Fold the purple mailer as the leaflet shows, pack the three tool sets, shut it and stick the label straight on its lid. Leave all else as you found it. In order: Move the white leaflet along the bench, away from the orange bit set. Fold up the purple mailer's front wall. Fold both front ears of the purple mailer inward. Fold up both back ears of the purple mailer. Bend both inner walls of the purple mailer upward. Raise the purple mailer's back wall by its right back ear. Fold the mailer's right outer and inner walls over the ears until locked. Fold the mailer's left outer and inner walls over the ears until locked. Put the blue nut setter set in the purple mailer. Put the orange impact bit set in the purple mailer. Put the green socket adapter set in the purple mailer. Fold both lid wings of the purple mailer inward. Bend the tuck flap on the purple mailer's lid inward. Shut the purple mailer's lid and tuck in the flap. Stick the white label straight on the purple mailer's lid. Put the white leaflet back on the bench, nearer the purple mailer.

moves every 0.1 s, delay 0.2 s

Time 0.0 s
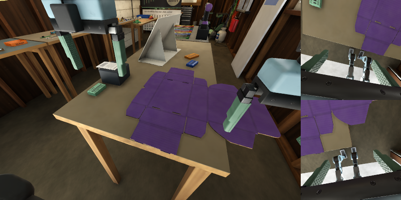C540 R551547284501600501596500472110e614507244 L468530315500600499596500472110e398502297 E517540

hold
R500498500 L500498500
R500494500e501506506 L500494499e502503505
R500488499e501508510 L500488499e504502508
R500484500e500503509 L500484500e504497507
R500480500e498497507 L500479500e505492505
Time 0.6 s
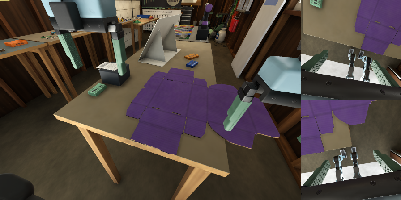C540 R551546284500600501596500472110e615510245 L468529315500600499596500472110e399504299 E517540

R500475500e496493507 L500474499e506489504
R500475499e496491506 L500475499501500500500e505486502
R500478500e497489504 L500478500e503483500
R500479500501500500500e498487502 L500479500e501481498
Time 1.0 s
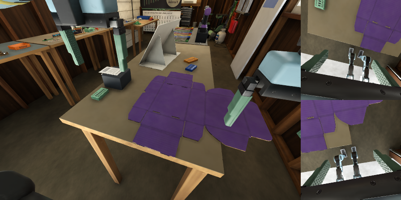C540 R551545286500600501596500471110e614517251 L469527317500600499596500472110e402509303 E517540

R500479500e497487502 L500479500e501479497
R500480500e497487502 L500480500e501480497
R500481500e497486501 L500481500e501481498
R500479500e497485501 L500479500e500480497
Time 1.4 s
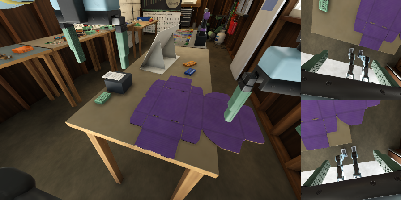C540 R552544288500600502596500471110e614521254 L469527319500600500596500472110e403510305 E517540

R500479499e497484500 L500479499e500479497
R500479499e497483499 L500479499e500479497
R500479500e497482499 L500478500e500478496
R500479500e496483499 L500478500e500478496
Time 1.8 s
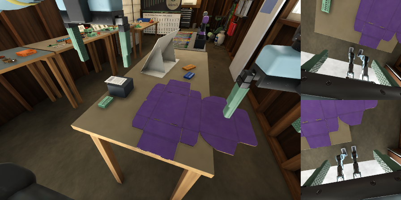C540 R553545291501600502596500471110e614524257 L470528322500600500596500472110e404511306 E517540

R500477500e496482498 L500478500501500500500e500478496
R500476500e496480497 L500477499e500477495
R500478500501500499500e496480496 L500478499e500477494
R500481500e496482495 L500480500e500479495
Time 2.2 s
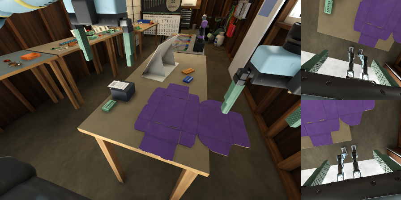C540 R554546294500600502596500471110e613526260 L471528326500600500596500472110e406511308 E517540

R500480500500500500500e496481494 L500480501e501479494
R500482500e496482493 L500483501e501482494
R500488500499500500500e496485492 L500488501499500500500e501484494
R500493501499500500500e497488492 L500492502499500500500e500486493
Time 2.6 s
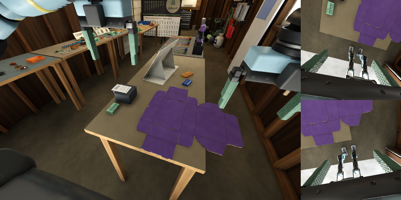C540 R556548301501600503596500471110e613529265 L473530332500600501596500472110e408513313 E517540

R500499502499500501500e498495495 L500500503
R501504502 L500505502499500501500
R501500501500500500500
hold
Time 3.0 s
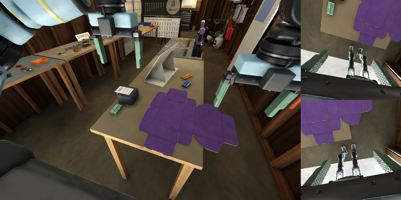C540 R557553307501600501596500471110e614532268 L475536339500600500596500472110e410515316 E517540

L500496499
hold
E511501
E535505
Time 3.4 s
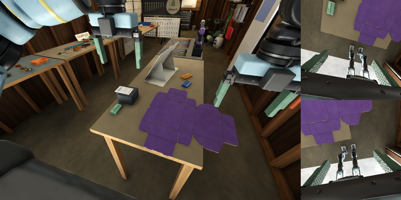C540 R558553308500600501596500471110e614532268 L475536339500600499596500472110e410515316 E517540

E568509
E601514
E626517
E638519
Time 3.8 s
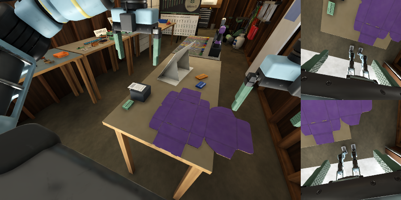C541 R566553300501600501592500460110e617532254 L488536341500600499592500461110e421515326 E524541

E637518
E622516
E595512
E560508
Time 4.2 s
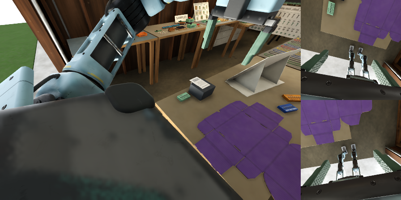C546 R594551249501600500551500414110e608530182 L554534328499600499551500414110e491513355 E559546

hold
hold
hold
hold
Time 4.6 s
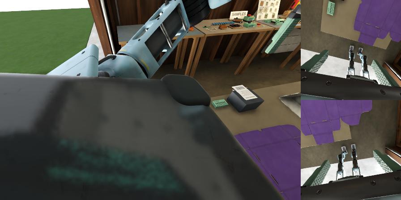C548 R595551224501600500527500404110e591530155 L578533310499600500527500404110e524513353 E575548

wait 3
R500500501
R498500502501500501500
R496501504502501503500
R494501505503502504500e500499498
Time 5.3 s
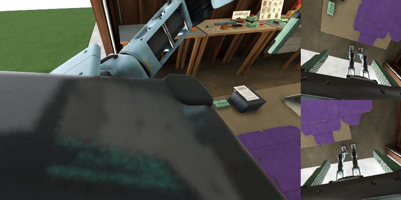C548 R595551223501600500526500403110e591530154 L578533310499600500526500404110e525513353 E575548

R492501507504503505500e499497497
R489501509506504506500e499498496
R486500511507504508500e499499496
R484501513507505511500e499500496
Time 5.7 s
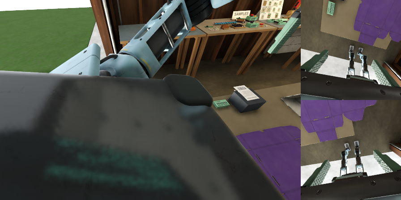C548 R592551225496600504523505403110e590529154 L578533310499600500526500404110e525513353 E575548

R482498515508507512500e499499497
R481496517508509514500e499499496
R479495518509510516500e499500495
R477491519509511518500e498499494
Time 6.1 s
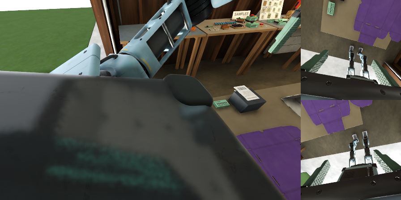C548 R584551231480596517512520403110e590529152 L578533310499600500526500403110e524512353 E575548

R476488519509512520500e498500494
R477485520509514522500e498500493
R479480522508515525500e498500493
R481475522508517527500e498499493
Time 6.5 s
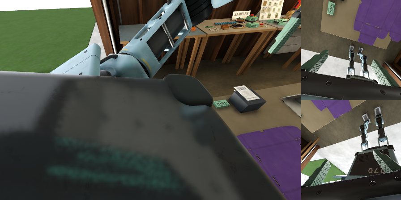C548 R574547240459584535488532406110e590529150 L578533310499600500526500403110e525513353 E575548

R484471523507518529500e498500492
R489468522505519532500e498501492
R495464522504520535500e497500492
R503463521504522537500e497501491
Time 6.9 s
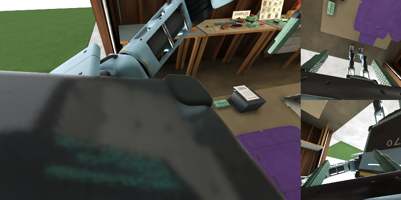C548 R566536249441559555451529418110e588528147 L578533310499600500526500404110e525513353 E575548

R511462520503522538500e497501490
R520462519501523541500e497500491
R529463517500523543500e496499490
R538469514500523544500e497501492
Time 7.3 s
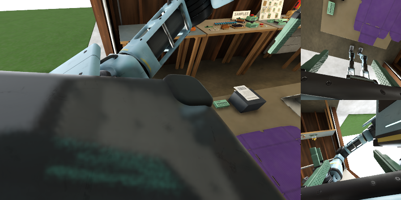C548 R569520259440522577420494440110e587528144 L578533310499600500526500404110e525513353 E575548

R548475511499524546500e497501491
R556483507498524548500e496501490
R559492503498523548500e496500491
R557500500498523546500e496498492
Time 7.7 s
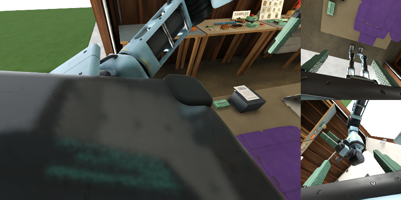C548 R586507264468491594427439469110e586527140 L578533310499600500526500404110e525513353 E575548

R552509499497523542500e497496495
R546512498497522538500
R543515493497522537500e496490497
R541519487496523536500e496491496
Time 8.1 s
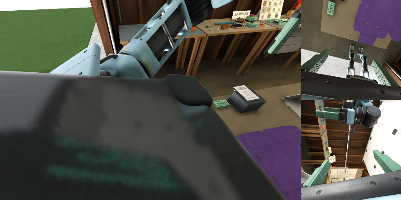C548 R610509264509487599474404490110e584527137 L578533310499600500526500404110e525513353 E575548

R538524481495523536500
R533529477495523536500
R525531474495522534500
R517536471494521533500
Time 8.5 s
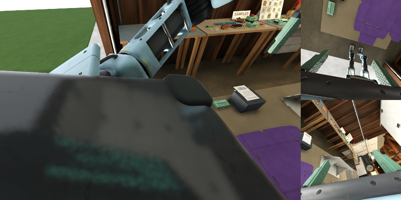C548 R625516259540504591519402496110e583522136 L578533310499600500526500404110e525513353 E575548

R510538469493521532500
R503538468492520531500
R495538467491519531500
R488534467491518529500
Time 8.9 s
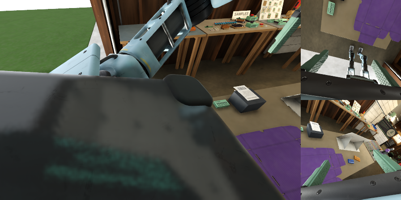C548 R633533245558541570566426489110e580519133 L578533310499600500526500403110e525513353 E575548

R483532467490517527500
R479529468489515525500
R476525469489514523500
R474521470489513522500
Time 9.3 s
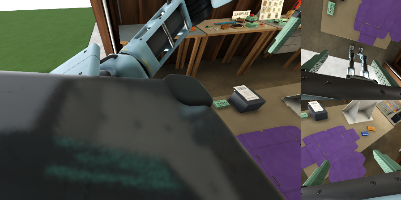C548 R628547231550572548586455476110e579516132 L578533310499600500526500403110e525513353 E575548

R473517472490511520500
R473513473490510518500
R474509475490509517500
R475506477490508516500
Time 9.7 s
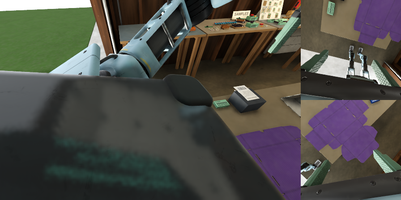C548 R618555219534589529591476466110e577515130 L578533310499600500526500404110e525513353 E575548

R477504480491506514500e497493500
R479503482492505512500
R481502484492505510500
R484500486493504508500
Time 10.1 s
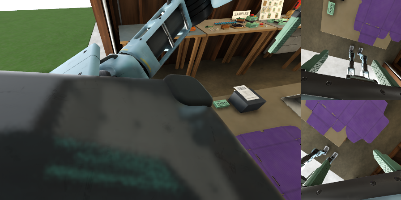C548 R606558208513598511590493456110e576513129 L578533310499600500526500404110e524512353 E575548

R487500489495503507500
R490499492496502505500
R493499494497501503500
R496500497498500502500
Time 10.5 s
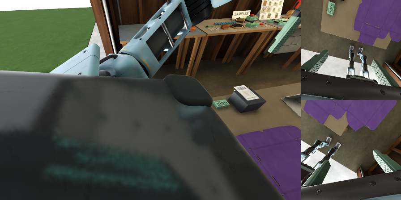C548 R599558202502600502587499451110e575512129 L578533310499600500526500404110e524512353 E575548

hold
R500500500
hold
hold
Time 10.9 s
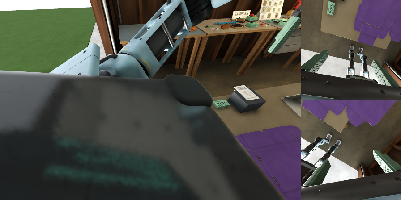C548 R598558201500600500587500451110e575512129 L578533310499600500526500403110e524512353 E575548

E493501
E473503
E443506
E410509
E381512
E359515
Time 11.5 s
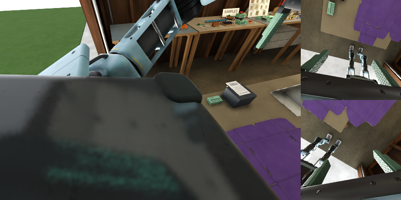C549 R601557211500600500591500459110e584512136 L570532317499600500535500406110e513512355 E570549

E347517
E346517
E356515
E377513
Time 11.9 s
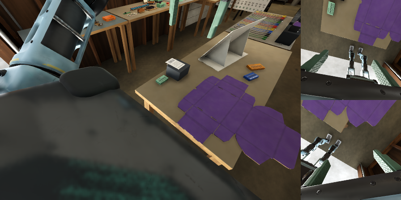C552 R597557268500600500599500513110e622511196 L516531343499600499579500439110e447511345 E538552

E406510
E441506
hold
hold
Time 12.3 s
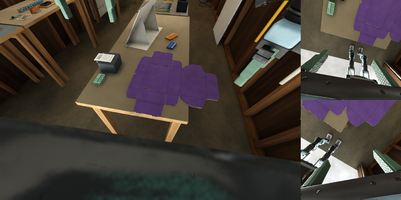C556 R564556316500600500577500564110e623510269 L455530336500600499600500490110e396510301 E506555

hold
hold
hold
hold
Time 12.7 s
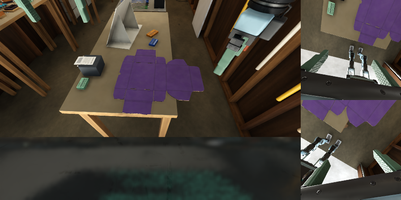C556 R555555323500600500570500572110e619510282 L445530331500600499600500501110e389510290 E500556

L504510499501513491460e487500490
L508520497501526483460e477507485
L508524495502532479460e475520488
L509524495502533479464
L509523495502532479500
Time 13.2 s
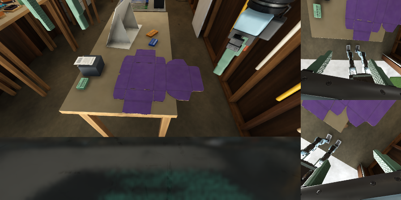C556 R555556323500600500570500572110e619510282 L447536330516599498596484476085e385511287 E500556

L510524495501532479500
L509523494502532480500
L508522493502532480500
L507522492502532479500e498527502
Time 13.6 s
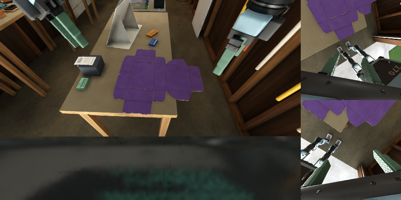C556 R555556323500600500570500572110e619510282 L451546328542590487566460436056e377525286 E500556

L506522492502532480500e502525505
L506521493502532480500e507526508
L506520493501530481500e510525510
L503512495501519488500
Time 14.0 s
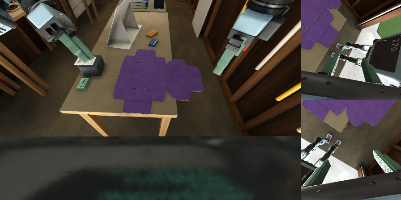C556 R555556323500600500570500572110e619510282 L454555325557575466515450415056e376537287 E500556

L501505498500507496500
hold
L500500499
hold
